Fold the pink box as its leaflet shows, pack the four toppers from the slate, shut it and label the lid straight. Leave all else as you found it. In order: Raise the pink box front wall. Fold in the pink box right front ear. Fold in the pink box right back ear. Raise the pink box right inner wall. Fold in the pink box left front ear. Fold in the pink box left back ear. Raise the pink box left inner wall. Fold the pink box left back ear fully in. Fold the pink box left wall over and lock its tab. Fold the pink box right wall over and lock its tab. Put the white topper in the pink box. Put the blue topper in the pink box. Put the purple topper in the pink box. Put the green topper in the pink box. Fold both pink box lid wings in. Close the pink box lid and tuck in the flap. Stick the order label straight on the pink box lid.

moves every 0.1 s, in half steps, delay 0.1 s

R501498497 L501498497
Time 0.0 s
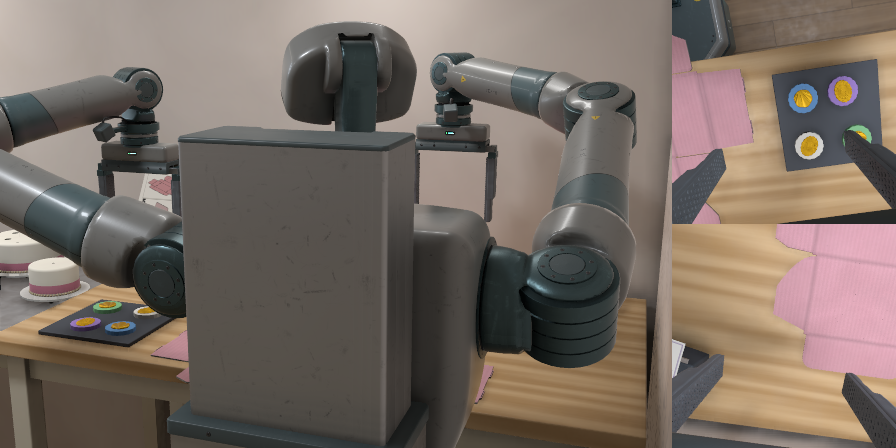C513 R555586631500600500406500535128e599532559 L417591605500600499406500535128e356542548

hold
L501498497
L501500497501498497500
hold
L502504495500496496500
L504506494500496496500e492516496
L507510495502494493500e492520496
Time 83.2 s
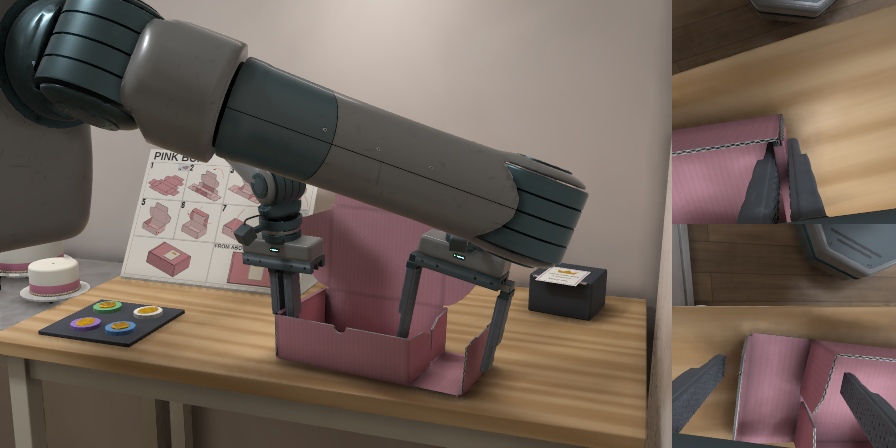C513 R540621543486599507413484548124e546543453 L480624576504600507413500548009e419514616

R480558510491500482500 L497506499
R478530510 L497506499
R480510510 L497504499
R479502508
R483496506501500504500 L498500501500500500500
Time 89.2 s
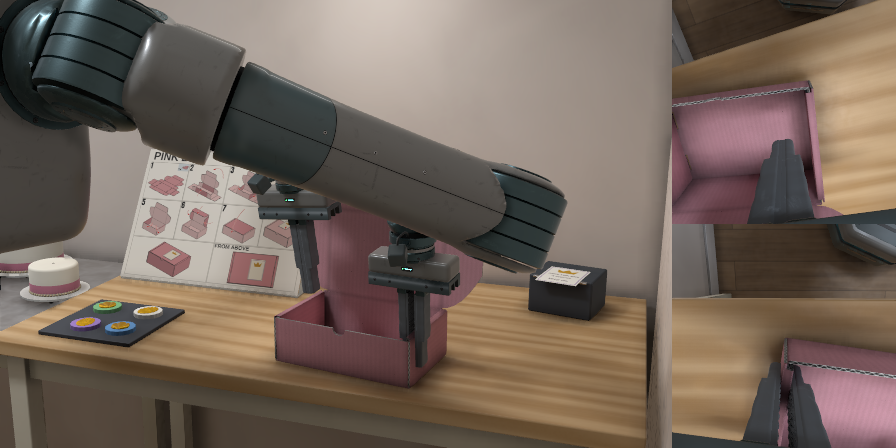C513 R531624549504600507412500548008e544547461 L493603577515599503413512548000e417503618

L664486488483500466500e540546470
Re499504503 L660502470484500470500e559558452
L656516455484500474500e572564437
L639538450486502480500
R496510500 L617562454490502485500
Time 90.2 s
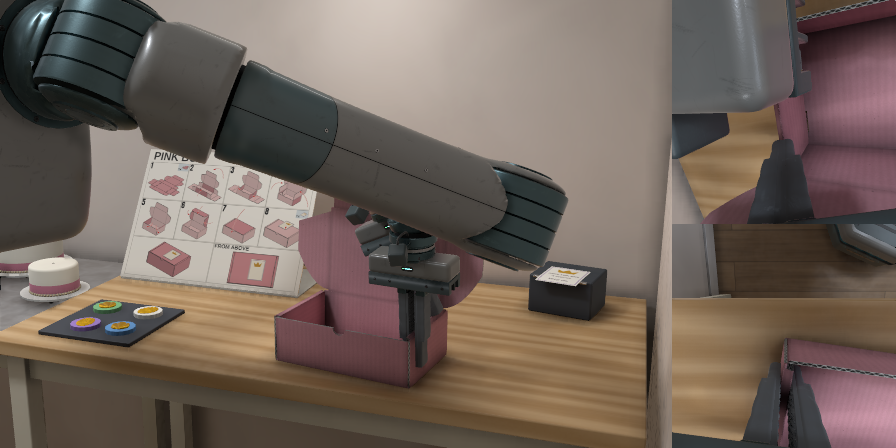C513 R530624549504600507412500548008e544546461 L541611568541590487421542543000e435524601

L498538501
L496542501
R496510500502500499510 L496544501
L494544502
L494544502
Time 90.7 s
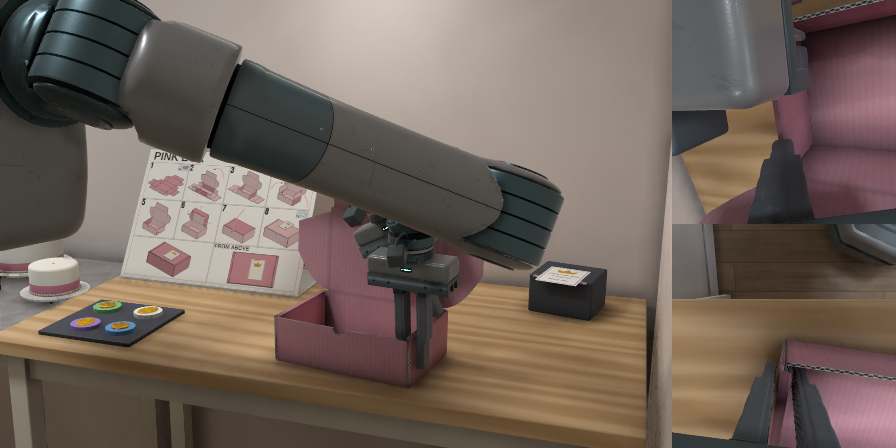C513 R530625548504600507412500548018e544547461 L541612568543589486422545543000e435525601

L491546503
L491548503
hold
hold
hold
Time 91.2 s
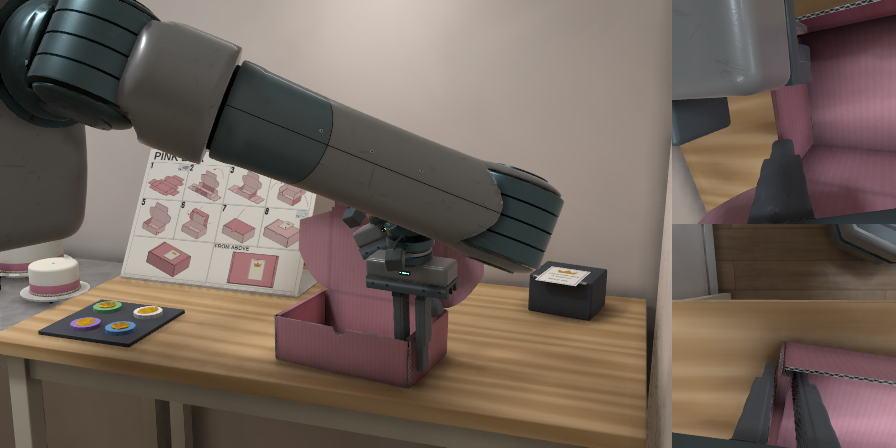C513 R530626548505600508412500548018e543547461 L541612568544589485422546543000e434526601

hold
R503500501498500501497
R505502502
hold
R503502503
hold
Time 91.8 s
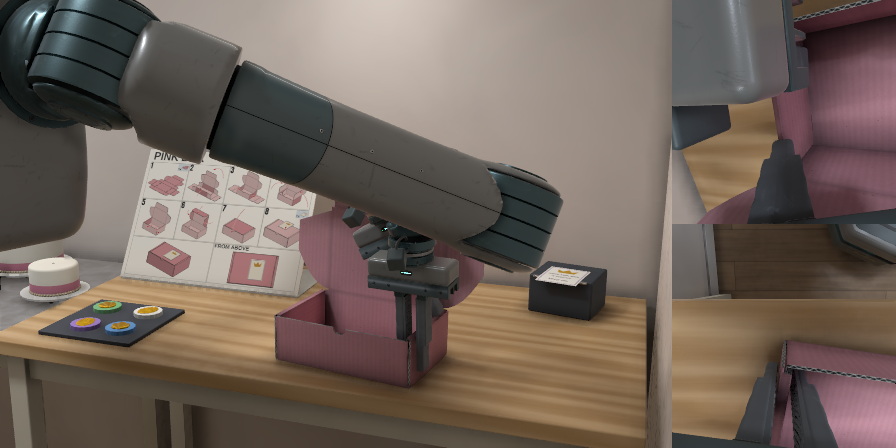C513 R530626549505600507412500548015e543547461 L541612568544589485422546543000e434526601

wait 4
R503500501500500500485 L496540501
L499534498
hold
hold
L499536498
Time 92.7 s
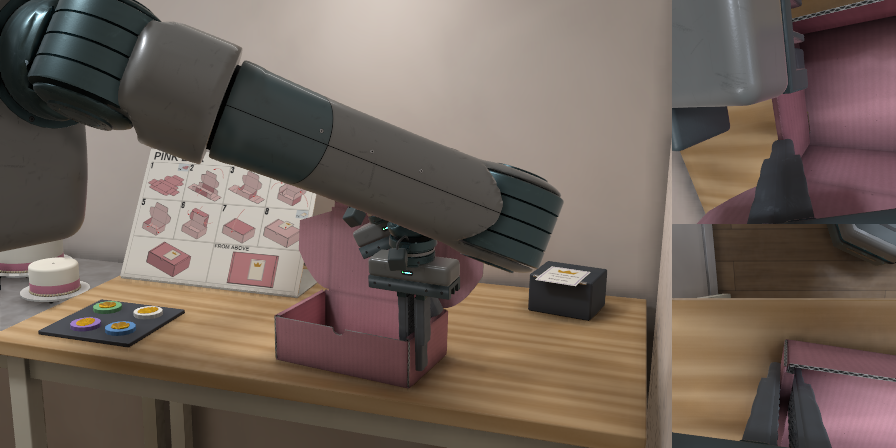C513 R530626549504600508412500548008e543547461 L541612568543589486421545543000e435526601

L496538500
L494542502
R501500502499500498510 L494544502
hold
L494544500
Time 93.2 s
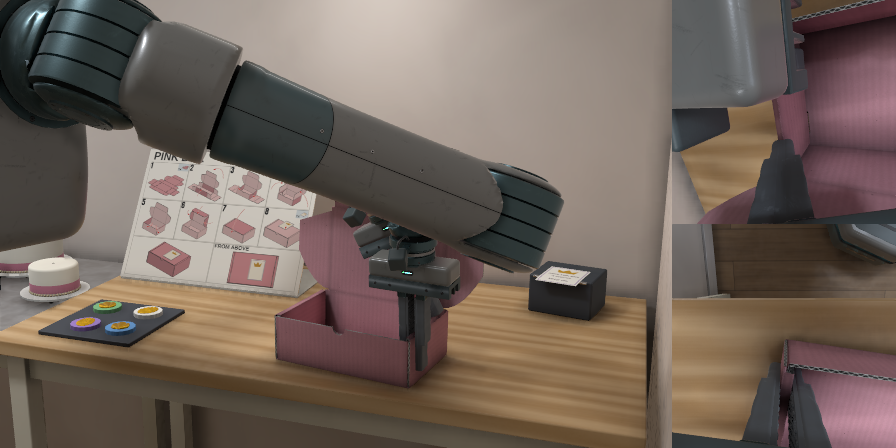C513 R530626549504600508412500548013e543547461 L541612568543589486421545543000e434526601

R500502500 L493542503
L491544503e510514486
hold
hold
hold
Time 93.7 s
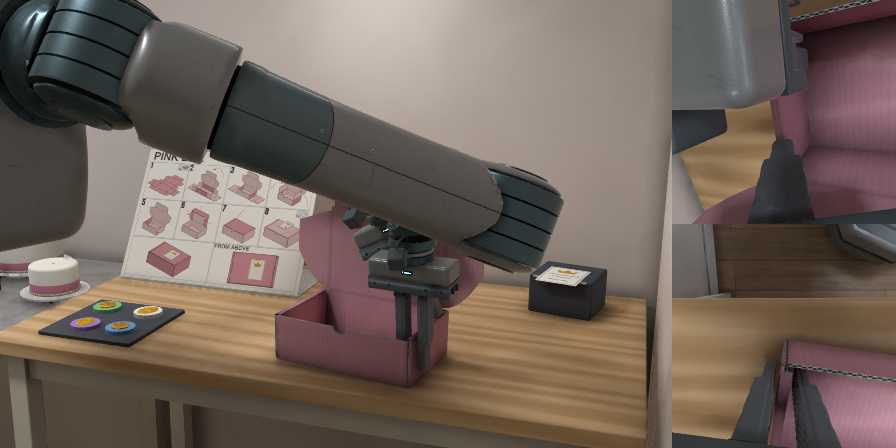C513 R530626549505600508412500548018e543547461 L541612568544589486422545543000e434526601

hold
R500500500500500500496
R500500500500500500517 L493534503
L494512500
R503480501 L494488500
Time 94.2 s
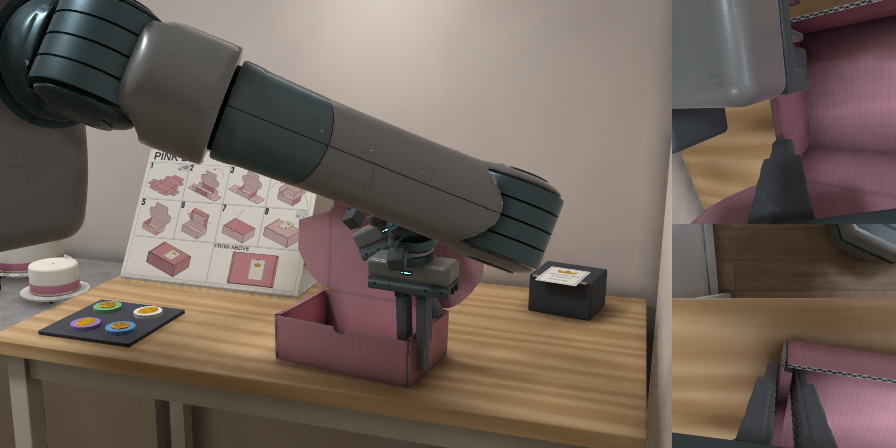C513 R530626549505600508412500548014e543547461 L541612568543589485422545543000e434526601

R500442500 L492464501
R498398501 L463444510507500506500
R493370498 L410436521509500514500e464430547
R516368492 L363446534512502521500e443424564
R559388480498500501500 L339458543514502525500e436422564
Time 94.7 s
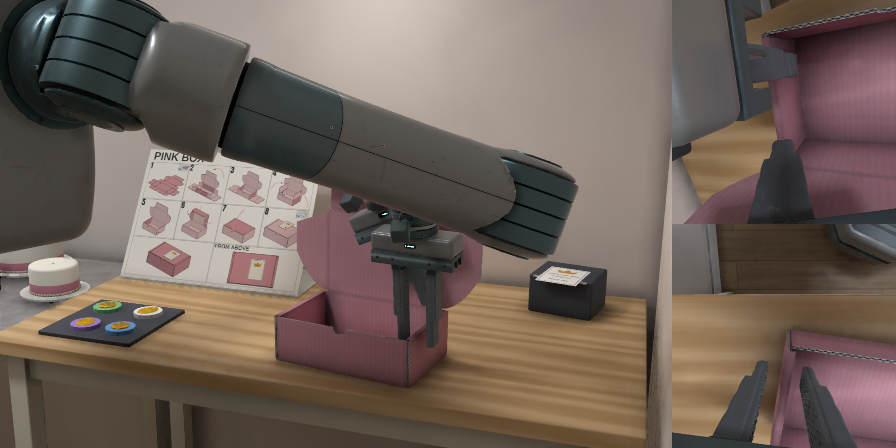C513 R531613549504600508413500548035e546541461 L536606570539591489420540544000e432518605

R601410467496502501500 L333474550515502529540e431434562
R622422461e512462476 L335484555516502530540e430442554
R604440465e513456472 L334496560514500531540e431456549
R563462479 L333504567514500531527e428462546
R524482491500500500500 L332512569511496530500e423476546
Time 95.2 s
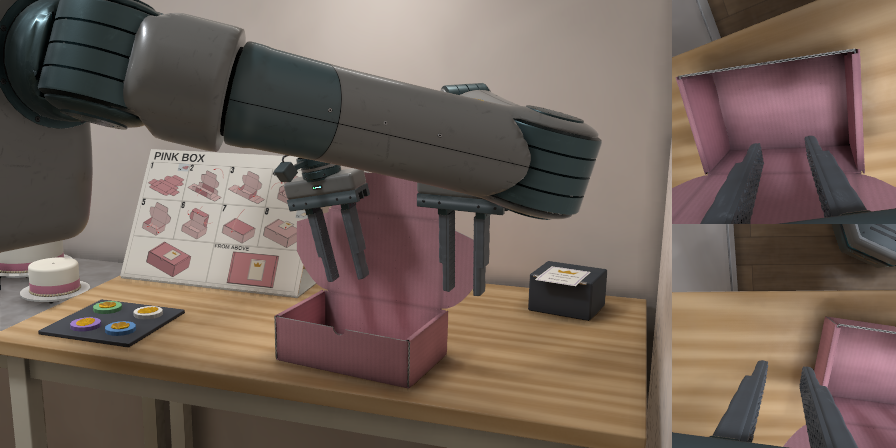C513 R550593543503600506413500549035e550530454 L502600580522598499415520548046e417503618

R501494497 L332516571510490526500e420480543
L337518572508482521500
L341518572504474516500
L343516571502468510500
L344516573500462504500e363500545
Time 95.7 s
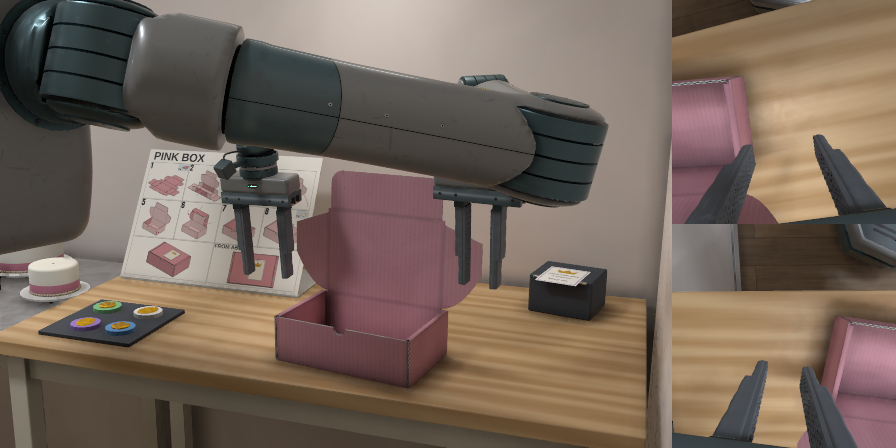C513 R553591542503600506413500549035e550528453 L468602595505600506409502541064e397498628

L345516571501460502500
L345516571501458502500
L347518570501458502500
L349518569501458502500e342512510
L364536564500462500500
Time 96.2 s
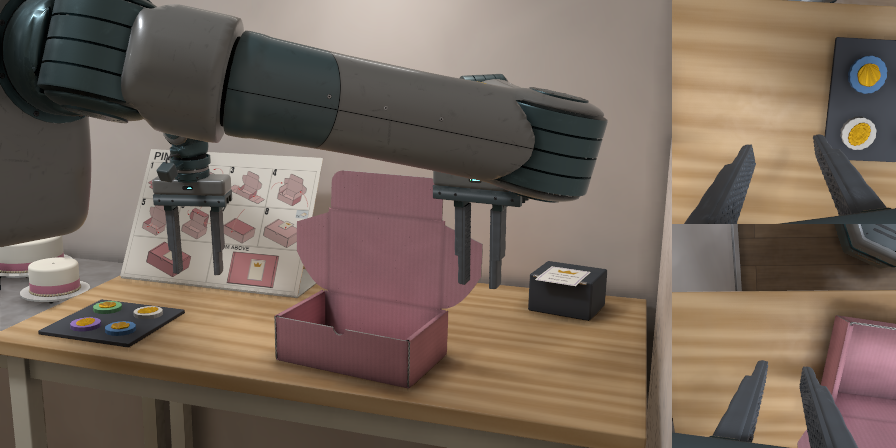C513 R553591542503600506413500549035e550526453 L435606610501600507401500513064e365499636

Re500506506 L387568551500470500500e387558495
Re500502504 L423576533498480501500e428564495
L458554518501488502500e469546497
L484522508
hold
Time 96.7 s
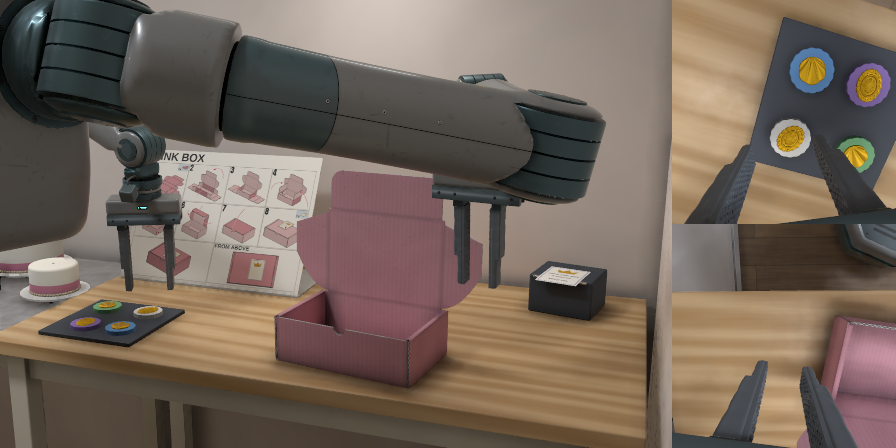C513 R553591542503600506413500549035e550527453 L414617620500600506400500492064e342508636

L499498498
hold
hold
hold
R497498499
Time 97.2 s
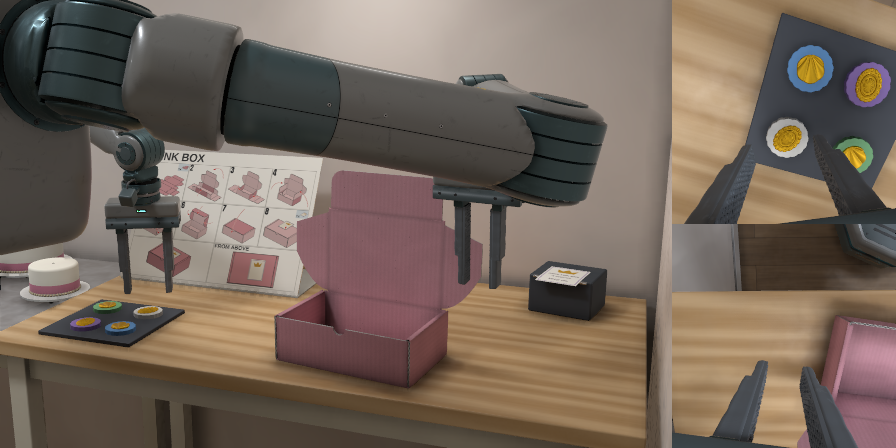C513 R553591542503600506413500549035e550528453 L413618621499600507400500492064e342509635

R497498497 L501500497
hold
R497498497
L500498500
hold
hold
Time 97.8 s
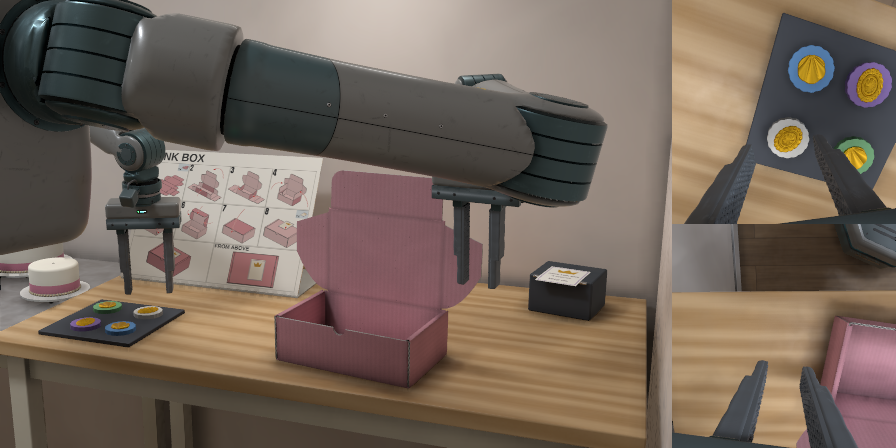C513 R552591542503600506413500549035e550528453 L413618621499600507400500492064e342509636

L493520505500498500497
L488540509500496500496
L488554509
L493550505
L498538501
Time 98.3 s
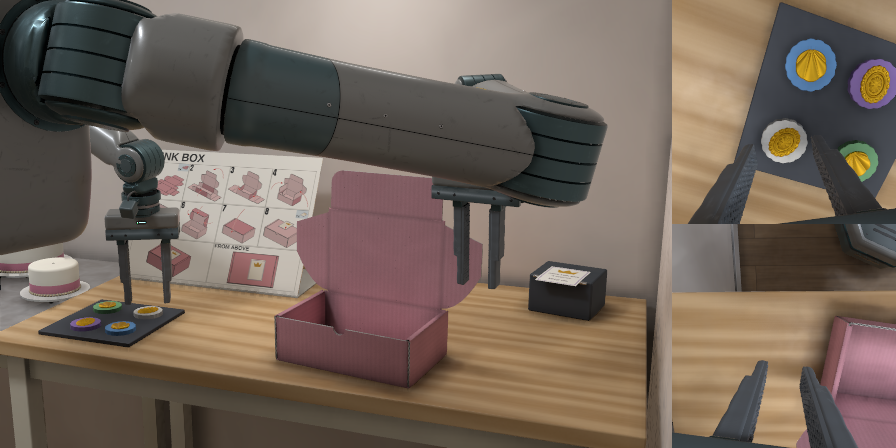C513 R552591542503600506413500549035e550528453 L412625622499600507401500490060e342512635

L499524498500500500497
L499512498
L499504498500500500497
hold
L499498498500500500497
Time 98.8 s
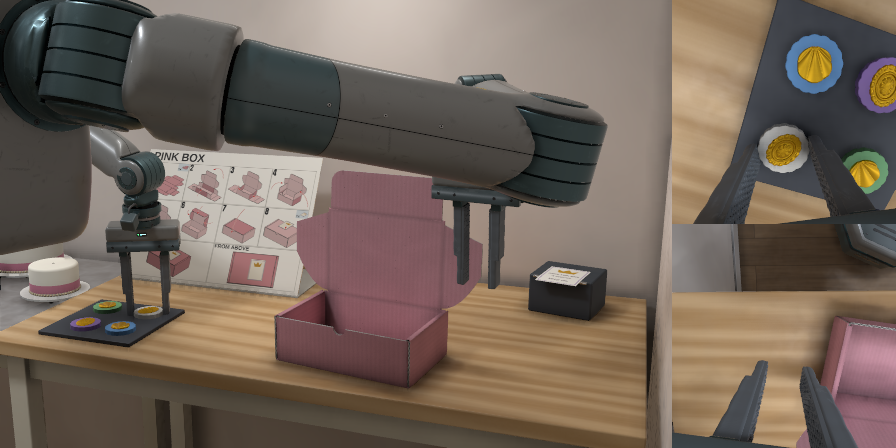C513 R552591542503600506413500549035e550528453 L412629622499600507401500490054e344515635

hold
L499490498
L499444498e487470500
L507394495499502498500e483442500
L534368483499510498500e506430504
Re500500504 L566380465500518500500e551436506
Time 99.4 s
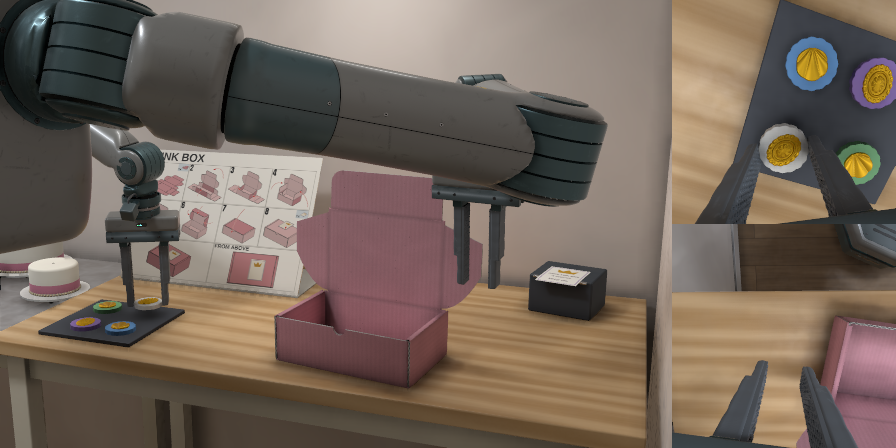C513 R552591542503600506413500549035e550527453 L413622622499600507400500490052e342511635

L602418447501528502500e603460508
L629454435501536502500e643476506
Re500502504 L644480429501540502500e663490497
L647490426500542500500e668496486
L647496424500540500500e666504475
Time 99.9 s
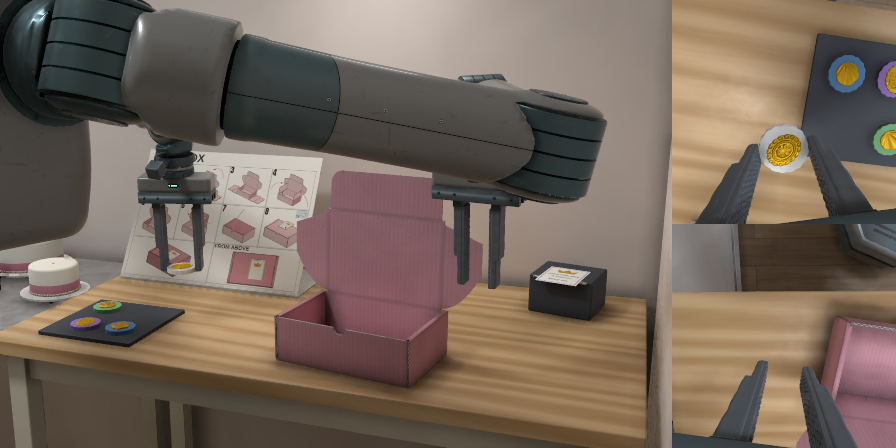C513 R553590542503600506413500549035e550527453 L434605612500600507401500510052e362502636

L647492426499540498500e658504467
L647494426499538498500e652508456
L648494428499536498500e648510449
L649500430499530498500e642518441
L650496433499524498500e638520434
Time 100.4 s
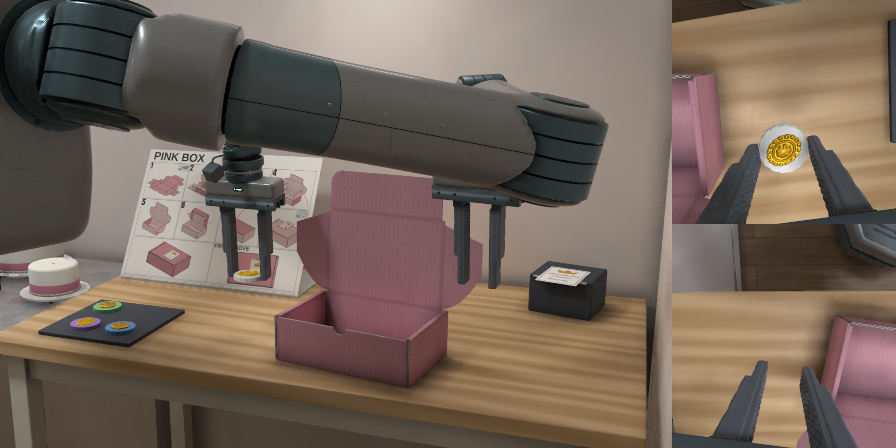C513 R552591542503600506413500549035e550528453 L466605597502600506408499538052e396503629

L648502434e634526424
L649500436501508497500e630528413
L649502436e626528404
L650504438
L645520442
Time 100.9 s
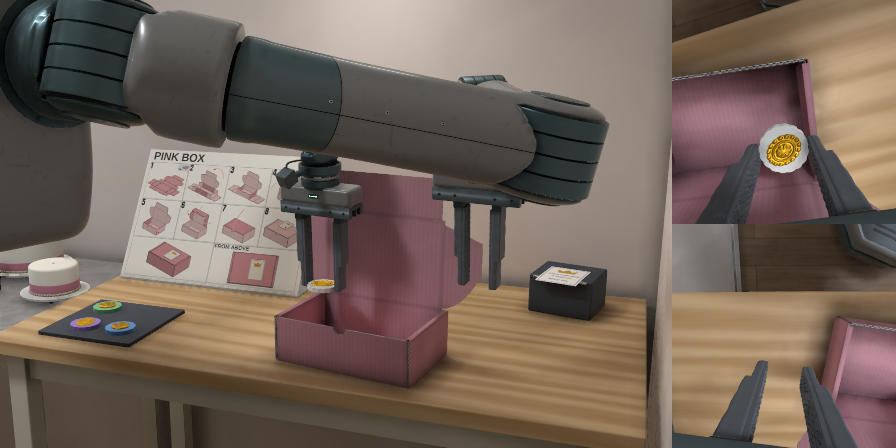C513 R553591542503600506413500549035e550527452 L498605583502600506413499549052e424507613

L632544447
L593588463
L552616480e546594419
L518598496e522572451
hold
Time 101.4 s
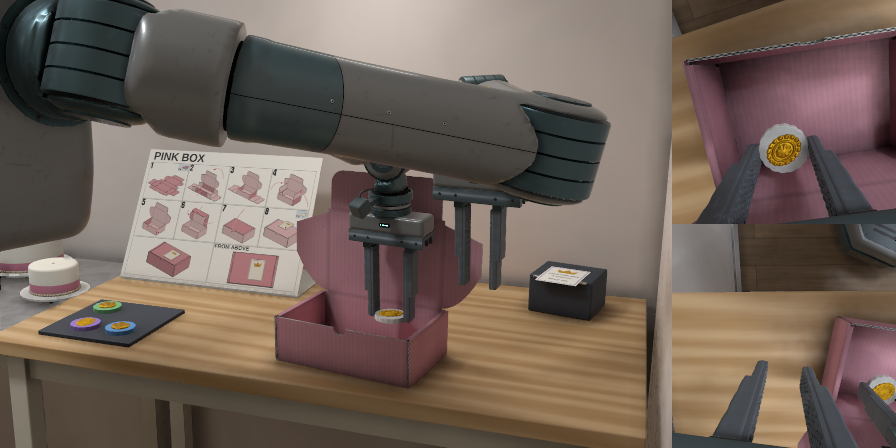C513 R553591542503600506413500549035e550527453 L524617573502600505413499549052e444521590

hold
L494502502
hold
hold
hold
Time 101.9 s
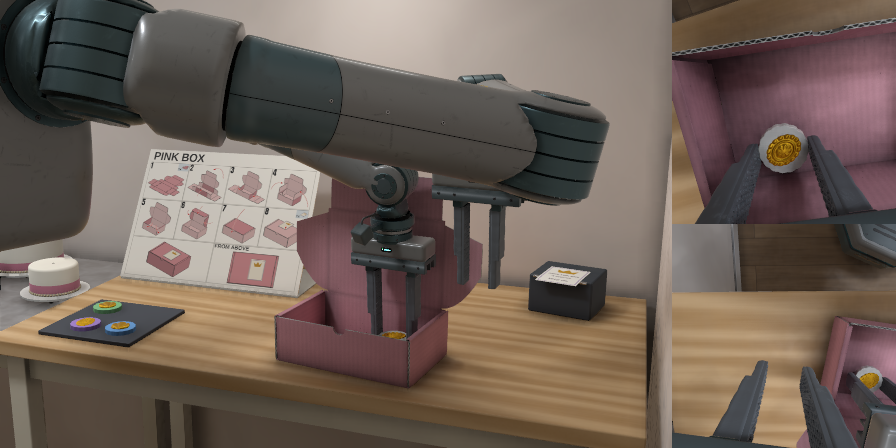C513 R552591542503600506413500549035e550527453 L524624573503600506413500549052e445525588

hold
L494498502
hold
hold
hold
L497514499
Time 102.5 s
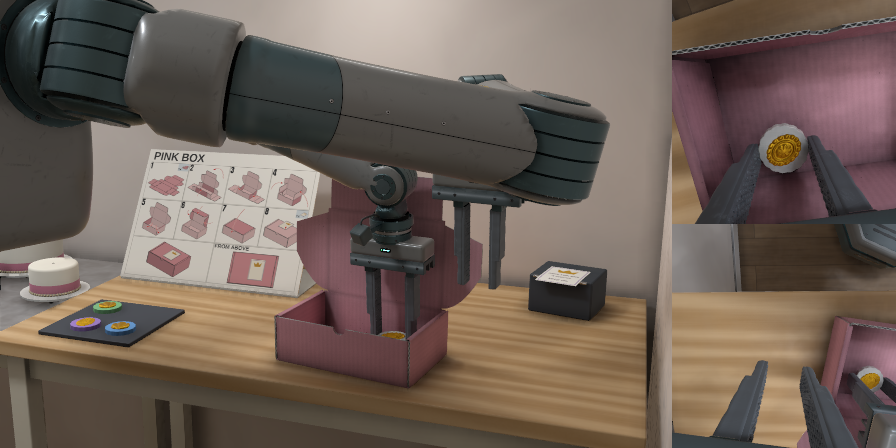C513 R553591542503600506413500549035e550527453 L524624573503600506413500549052e444525589

L497530499
L497534497
L497526499500500500512
hold
hold
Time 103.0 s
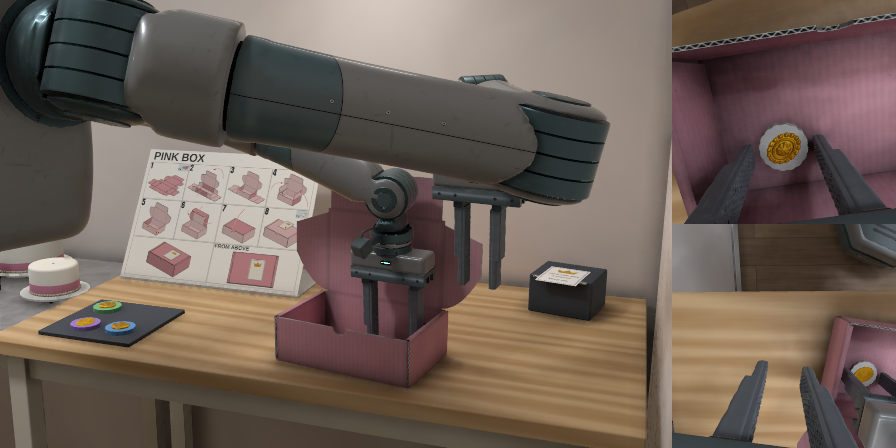C513 R553591542503600506413500549035e550527453 L524630573503600506413500549064e445529587

hold
L496488501
L494440502
L489386504e491426538
L459360515e468402569
L423372529e444400589
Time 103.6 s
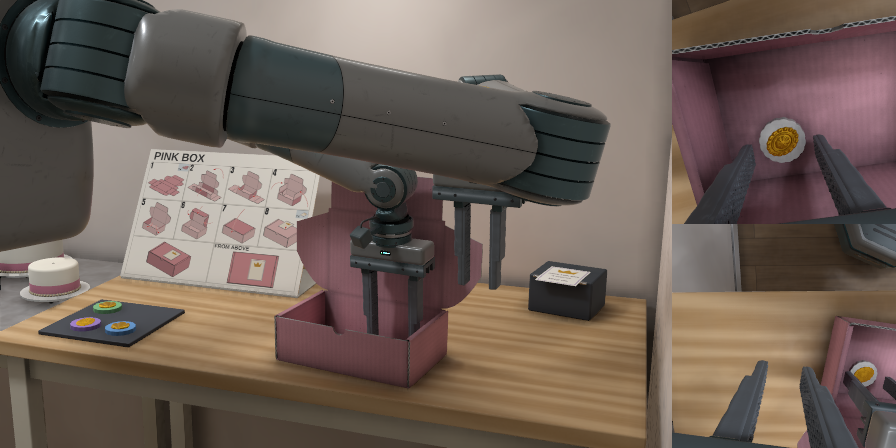C513 R553591542503600506413500549035e550527453 L524623573503600506413500549064e444524590

L380412545e416420606
L353450557e394440612
L335480562
L329494564498498501500
Re500502506 L327498558499490503500e366482593
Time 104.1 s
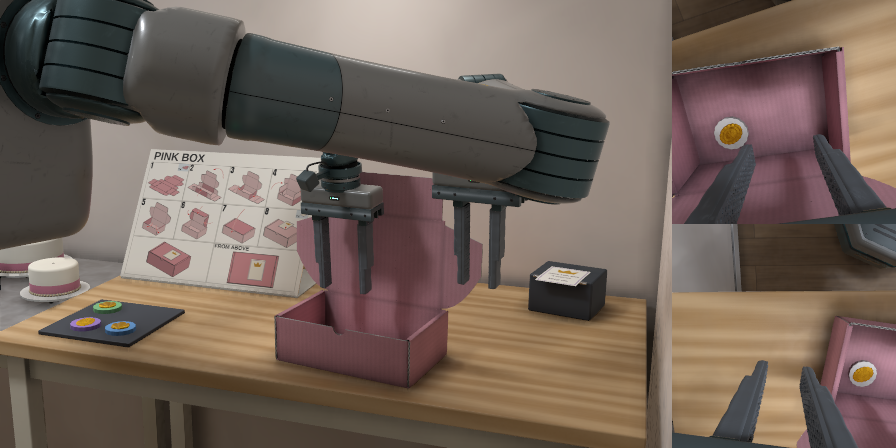C513 R552591542503600506413500549035e550527453 L501605583504600507413500549064e426507612

L325500552499480503500e366484580
L324504542499468503500e364486570
Re498506507 L322506537499456503500e360494559
L319508531499444503500e356502554
L317510525499438503500e352508543
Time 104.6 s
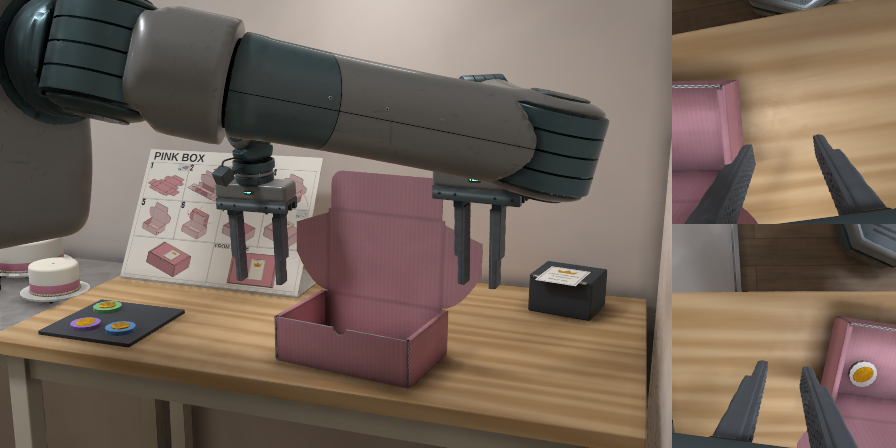C513 R553591542503600506413500549035e550526452 L465605593503600507406501534064e396503629

L319508523499434503500e345510537
L318510521499434503500e343516525
L320508522499434503500e331516516
L324518521500436500500e331520505
L348548516500444500500
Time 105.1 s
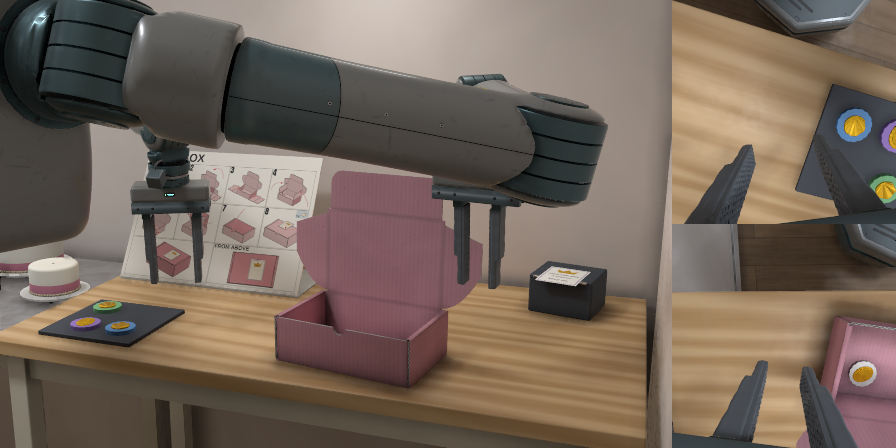C513 R552591542503600506413500549035e550528452 L427607599500600507401500488064e362505636

L381574512501456502500
L428566508499474503500
L465538503
hold
hold
